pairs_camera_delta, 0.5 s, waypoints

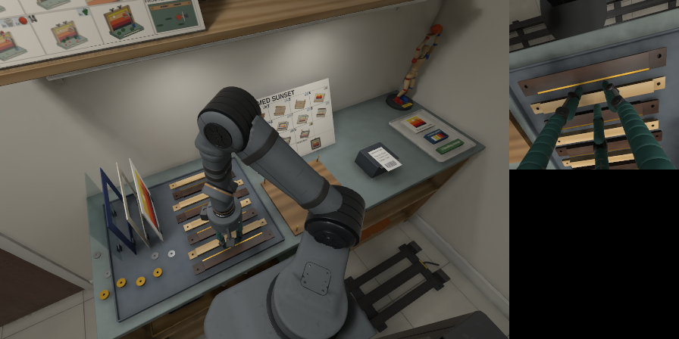R -86 236 842, 0 64 77, -55 64 -53, 47. Base. Head -26 50. Camera 826, 0 -64 -77

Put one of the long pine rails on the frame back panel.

position x=+0 y=+3 z=+4 rotation rx=+0.6 ry=-0.4 rz=-0.3 | base forward=+0 left=+0 turn_left=+0.0 | head pan=+0.1 tilt=+0.0
